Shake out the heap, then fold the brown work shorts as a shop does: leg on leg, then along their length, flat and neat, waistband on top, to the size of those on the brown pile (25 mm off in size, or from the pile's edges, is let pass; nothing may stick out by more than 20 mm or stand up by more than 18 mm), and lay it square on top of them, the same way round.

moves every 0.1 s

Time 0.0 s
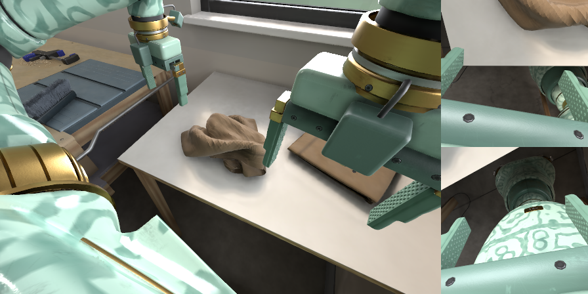C548 R526547274501600500578499438110e589497239 L466562348499600500578500438110e400526323 E539548

hold
R512503499
R531508498
R545512497 L501499499
R549514497
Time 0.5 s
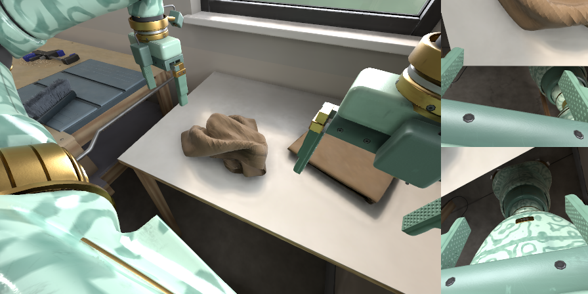C548 R539551273500600500578500438110e597500233 L466562348500600500578500438110e400526323 E539548

R548513497 L500499499
R548513497
R548513497
R548513497
R548513497
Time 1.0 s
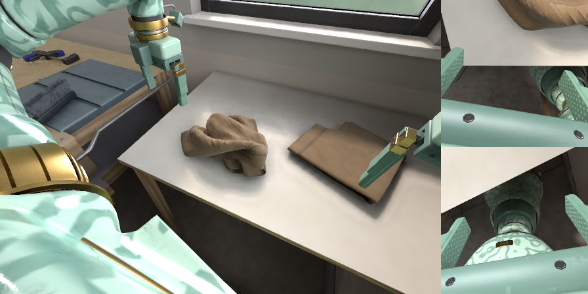C548 R564558272500600500578500438110e610506218 L466561348500600500578500438110e400526323 E539548

R548513497500501499500
R536509497
R517504498
hold
hold
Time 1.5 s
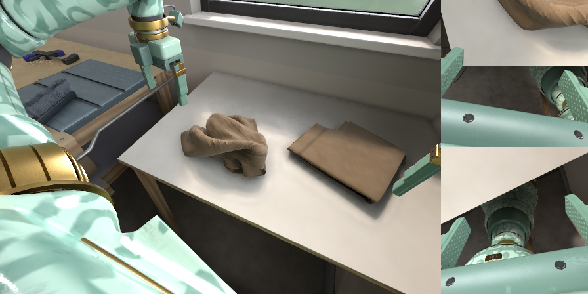C548 R576561272500600500578500437110e614509210 L466562348500600500578500438110e400526323 E539548

hold
hold
E497500
E479500
E450501
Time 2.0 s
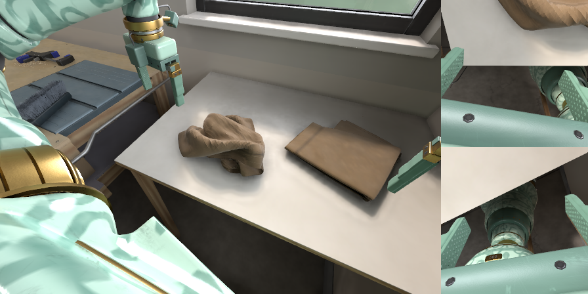C548 R574561275500600500580499440110e615509215 L461562347499600500581500441110e396526319 E537548

E422501
E410501
E421501
E449501
hold
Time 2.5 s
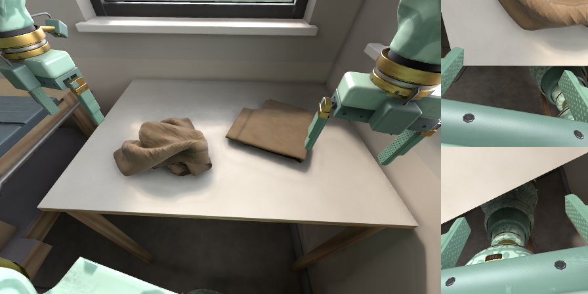C548 R551561299501600500597499474110e612509259 L420561325500600499597500475110e370526275 E515548

hold
hold
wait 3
E504500
E522502
E552506
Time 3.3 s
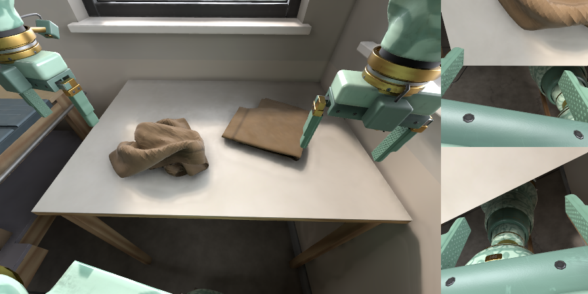C548 R551561299501600500596499474110e612509258 L420561325500600499597500475110e370526275 E515548

E587511
E617515
E635517
E640517
E630516
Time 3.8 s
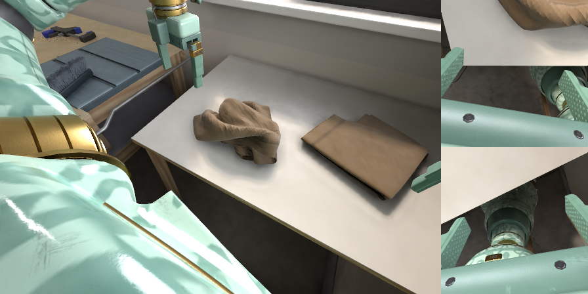C552 R582559260500600500567499426110e610507193 L485560353499600500568500426110e416524338 E548552

E605513
E570509
hold
hold
hold
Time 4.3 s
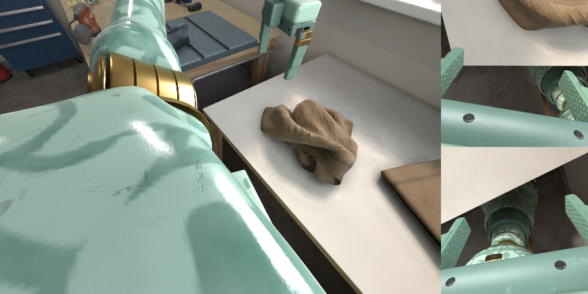C555 R587558228500600500534499406110e589506155 L532559350499600500535500406110e462523362 E570555

hold
hold
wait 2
E490500
E467499
E435497
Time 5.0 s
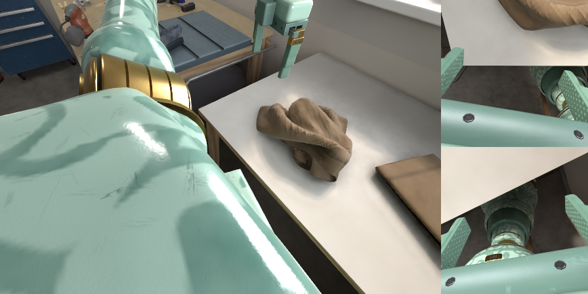C555 R587558233500600500540499408110e593507161 L524559352499600500541500409110e454523359 E566555

E401495
E373494
E354494
E346494
E351494
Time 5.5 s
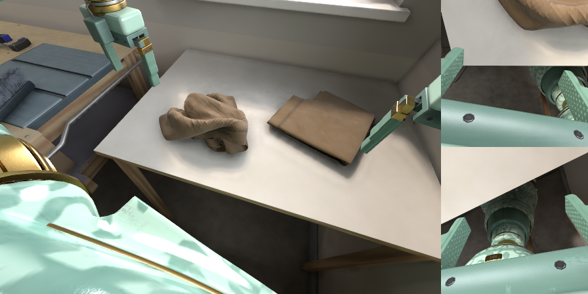C553 R565559288501600500589499455110e615507236 L441559340500600500590500456110e382524301 E527553

E368494
E395495
E430497
hold
hold
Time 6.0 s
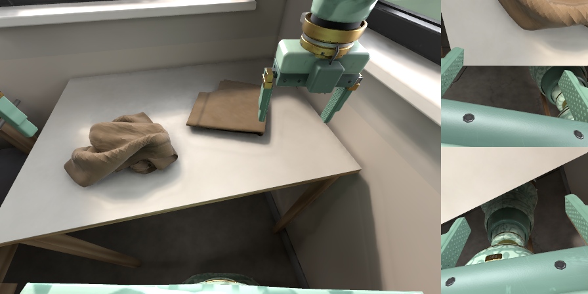C552 R532560311501600500600499499110e600508287 L398560303500600499600500500110e362524242 E501552

hold
hold
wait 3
B500503503
B501512510
B501524519
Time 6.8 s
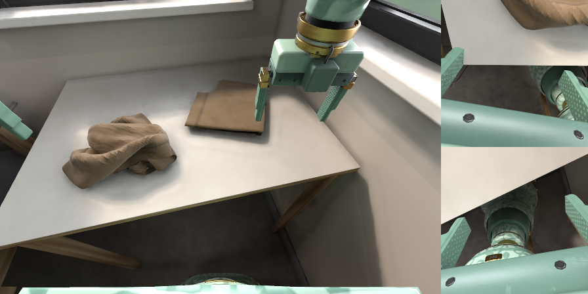C552 R531560312500600500600500500110e599508288 L397559302499600499600501501110e361524241 E500552

R496499500500500500500 B501535528
B501543535
B501548539
B501550540
B501548538
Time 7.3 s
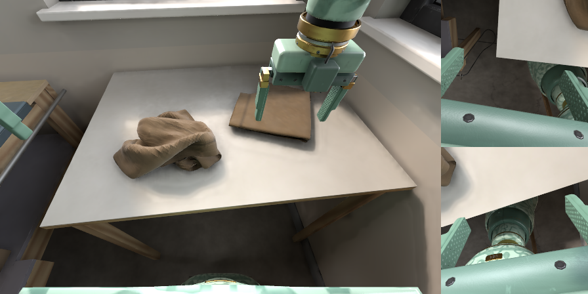C552 R531560312500600500600500500110e600508288 L397560302500600499600500501110e362524241 E500552

B501543534
R501500499 B501534527
B501524519
B500511509
hold
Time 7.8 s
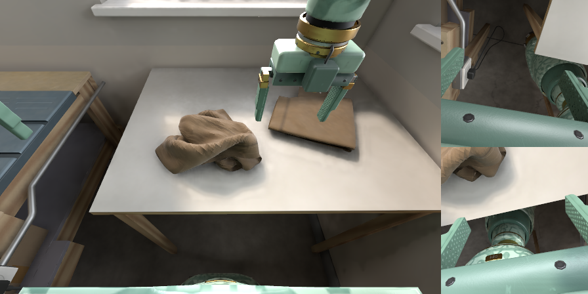C552 R531560312501600500600499500110e601508288 L398560302500600499600500501110e363524241 E500552

hold
hold
hold
hold
hold
